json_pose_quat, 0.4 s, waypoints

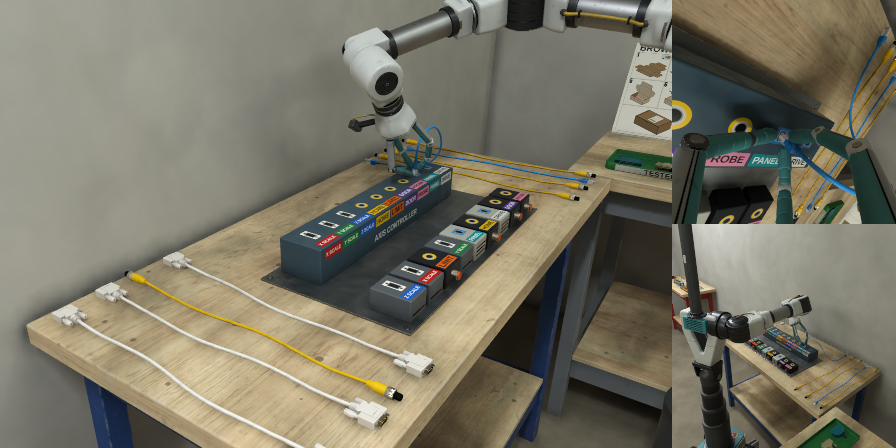R 576 -342 93, -24 -55 -80, -37 -71 60, 15, tips 0 -16 199, 10 7 202, -11 7 202. Base. Camera 534 947 532, 15 -90 -41, -99 -17 0
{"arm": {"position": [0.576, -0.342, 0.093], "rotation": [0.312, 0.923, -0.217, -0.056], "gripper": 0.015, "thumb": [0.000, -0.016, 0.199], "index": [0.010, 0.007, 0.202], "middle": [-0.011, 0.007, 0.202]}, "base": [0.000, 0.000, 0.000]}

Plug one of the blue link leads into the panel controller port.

{"arm": {"position": [0.576, -0.344, 0.093], "rotation": [0.145, 0.963, -0.225, -0.018], "gripper": 0.001, "thumb": [0.000, -0.018, 0.200], "index": [-0.001, 0.004, 0.198], "middle": [0.000, 0.004, 0.198]}}
